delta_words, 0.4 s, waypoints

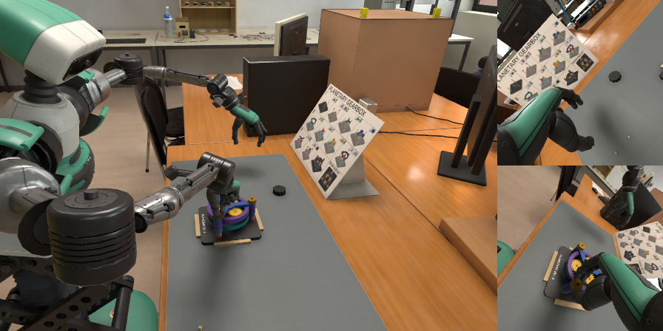R -71 549 724, 0 100 0, 5 0 100, 19, tips 16 30 124, 24 63 125, 6 63 124, -10 40 63, -21 40 57. L 5 518 1098, 0 100 0, -99 0 11, 67, tips 15 -6 124, 24 -88 125, 6 -87 125, -10 -40 66, -21 -39 60. Base. Camera 1377, 1 49 87, 100 -2 0

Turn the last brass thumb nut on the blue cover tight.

R up 1 away 1 ccw 50 open 6t499497501i500504500m500503501r500500503l500499502 L right 1 up 1 tipaway 0 close 1t500500500i500500500r500500500l500500500 B500500500
